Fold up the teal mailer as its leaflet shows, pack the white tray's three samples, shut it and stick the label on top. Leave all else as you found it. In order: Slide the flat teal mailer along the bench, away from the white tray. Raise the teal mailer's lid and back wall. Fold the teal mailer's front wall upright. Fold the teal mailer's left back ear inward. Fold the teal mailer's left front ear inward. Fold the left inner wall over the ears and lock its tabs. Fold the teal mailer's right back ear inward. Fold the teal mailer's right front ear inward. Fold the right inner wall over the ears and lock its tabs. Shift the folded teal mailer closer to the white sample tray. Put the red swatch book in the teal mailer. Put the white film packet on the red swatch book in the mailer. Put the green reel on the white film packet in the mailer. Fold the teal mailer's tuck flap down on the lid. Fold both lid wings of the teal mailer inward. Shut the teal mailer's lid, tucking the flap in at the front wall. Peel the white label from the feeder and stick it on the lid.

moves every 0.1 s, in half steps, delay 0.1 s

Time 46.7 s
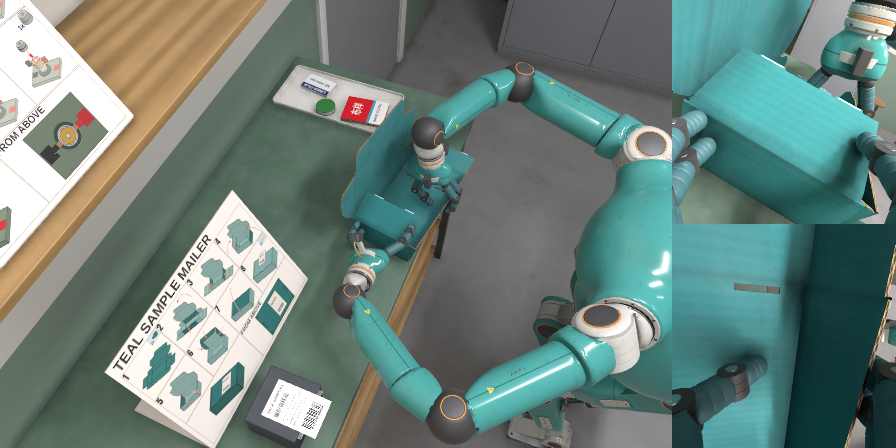C554 R552791470519598491589479460034t500479642i512530647m488529647e600740522 L517777443532527591592466478111t500564645i512434646m488439647e539755329

Rt500489504i500501500m500502500 L493524497476458510500
Rt500483504i500505500m500506500 L480514491475456498500t500495501m500500501
Rt500480504 L476510490477460492500t500505499i500495499m500492499
Rt500477504 L482506492487478495500t500506499
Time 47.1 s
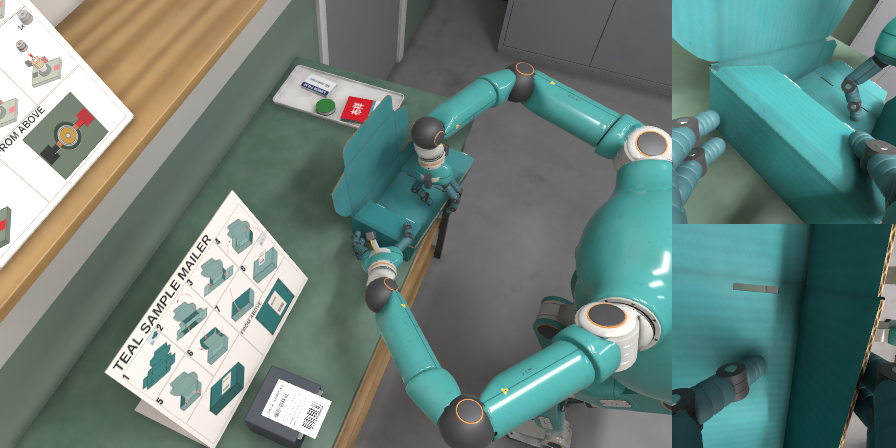C554 R552790470519598491589479460037t500477642i512532647m488532647e599740521 L515781442503543590595470511099t500560646i512443648m488445648e542744323

Rt500475504 L489506495494492500500t500506499
Rt500473504 L494506500497498501500
Rt500471504
R497502501500500500500t500470504 L497502501500500500500t500499500
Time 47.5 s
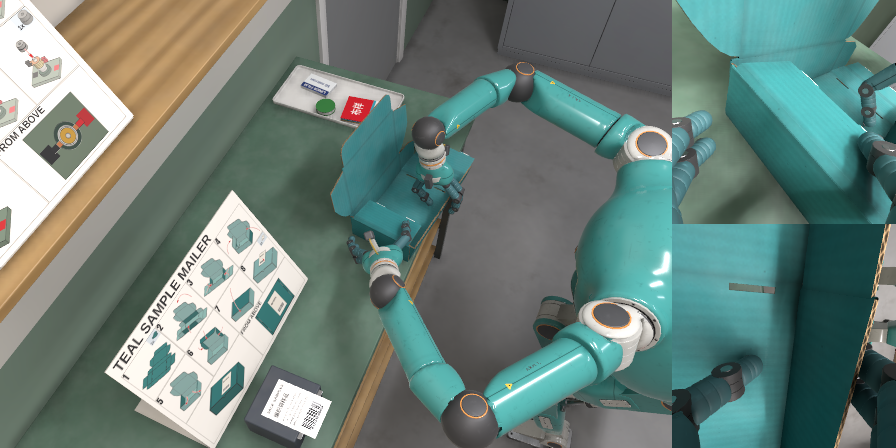C554 R553790469520598491589478461043t500475643i512534647m488535647e600740521 L514781441498547588593469518112t500567645i512437647m488438647e543739323

Rt500468503
Rt500473501 Lt500498501
Lt500497501
Rt500482500 Lt500497501
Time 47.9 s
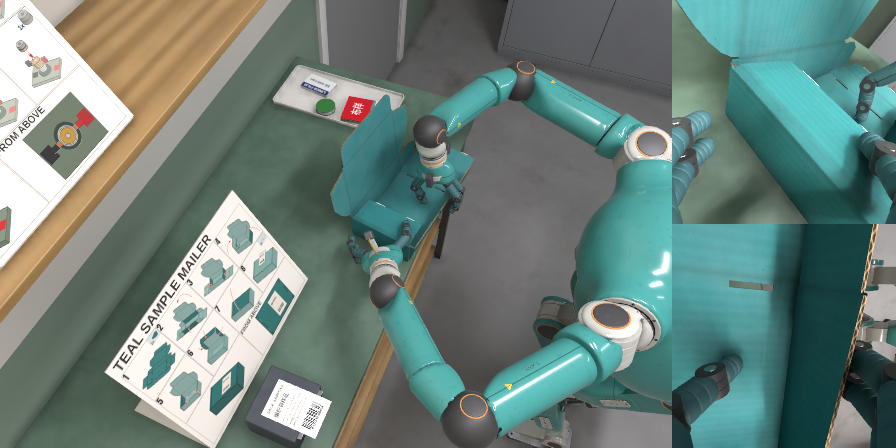C554 R552789469519598491590479461059t500458646i512534647m488535647e600739522 L514781441498546589593469518112t500567645i512437647m488438647e543739323

Rt500485500 Lt500497501
R496520505t500487500 L492506499491490496500t500496501
R497526503500500496500t500489500 L483508495479474489500
R497532503t500491500 L475504492473466486500t500495501
